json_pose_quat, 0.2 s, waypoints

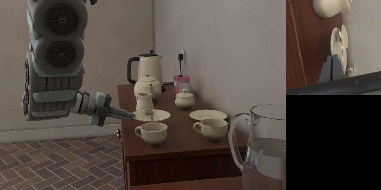R 613 -133 858, 16 -92 -36, 7 -35 93, 2. Camera -379 -76 1180, 97 -10 -24, -11 -99 -4
{"arm": {"position": [0.613, -0.133, 0.858], "rotation": [0.565, 0.820, 0.074, 0.049], "gripper": 0.002}}

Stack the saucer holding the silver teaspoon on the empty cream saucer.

{"arm": {"position": [0.619, -0.157, 0.859], "rotation": [0.566, 0.820, 0.073, 0.050], "gripper": 0.000}}
